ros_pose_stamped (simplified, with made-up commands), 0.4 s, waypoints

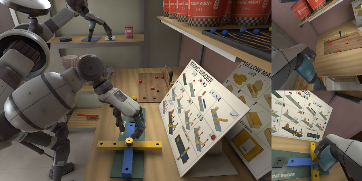R 424 -699 1000, 1 0 -100, 61 -79 1, 36, tips 20 30 153, 34 87 155, 9 86 155. L 508 15 1203, 0 0 -100, -100 0 0, 119, tips 21 14 152, 30 -130 154, 6 -130 154. Camera 270 -1134 1406, 35 81 -47, 91 -41 -2
right_pose: {position: {x: 0.4243, y: -0.6990, z: 1.0003}, orientation: {x: 0.947, y: 0.320, z: 0.006, w: 0.003}}
right_gripper: {position: 0.0355}
right_thumb: {thumb_x: 0.0203, thumb_y: 0.0303, thumb_z: 0.1532}
right_index: {index_x: 0.0336, index_y: 0.0865, index_z: 0.1546}
right_middle: {middle_x: 0.0094, middle_y: 0.0860, middle_z: 0.1547}
left_pose: {position: {x: 0.5083, y: 0.0149, z: 1.2033}, orientation: {x: 0.707, y: -0.707, z: 0.000, w: 0.000}}
left_gripper: {position: 0.1190}
left_thumb: {thumb_x: 0.0215, thumb_y: 0.0136, thumb_z: 0.1519}
left_index: {index_x: 0.0299, index_y: -0.1296, index_z: 0.1536}
left_middle: {middle_x: 0.0058, middle_y: -0.1302, middle_z: 0.1545}

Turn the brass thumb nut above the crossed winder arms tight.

right_pose: {position: {x: 0.4829, y: -0.5885, z: 1.0381}, orientation: {x: 0.855, y: 0.519, z: 0.008, w: 0.001}}
right_gripper: {position: 0.0348}
right_thumb: {thumb_x: 0.0200, thumb_y: 0.0304, thumb_z: 0.1532}
right_index: {index_x: 0.0340, index_y: 0.0852, index_z: 0.1546}
right_middle: {middle_x: 0.0094, middle_y: 0.0856, middle_z: 0.1548}
left_pose: {position: {x: 0.5085, y: 0.0150, z: 1.2032}, orientation: {x: 0.707, y: -0.707, z: 0.000, w: 0.000}}
